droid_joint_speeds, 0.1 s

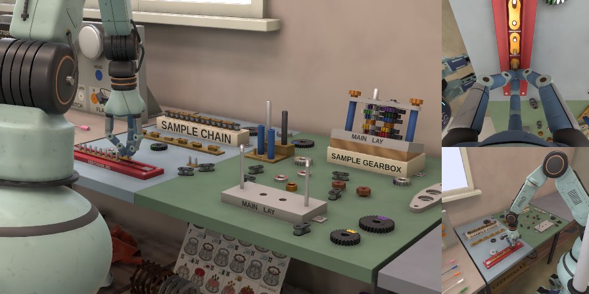R joints -29 26 119 -9 27 68, 350 211 51, 1 0 -100, 86 -51 0, 1, tips 0 -8 146, 7 4 147, -8 4 146. Torso joints 258. Base. Camera -628 -909 480, 73 62 -28, 64 -77 -1

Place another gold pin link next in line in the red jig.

[0.00, 0.05, 0.06, -0.06, -0.17, 0.15, 1.00, 0.000, 0.000, 0.000, 0.000, 0.000, 0.000, 0.000, 0.000, 0.000, 0.000, 0.000, 0.000, 0.00]
